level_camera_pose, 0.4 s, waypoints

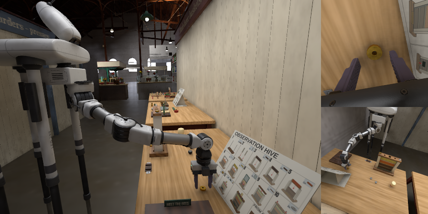R 189 527 709, 0 100 0, 100 0 4, 55. Base. Camera 560, -1 19 98, 100 3 0
R547632427500600500600500504055 B500500500

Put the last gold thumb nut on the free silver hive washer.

R548634428
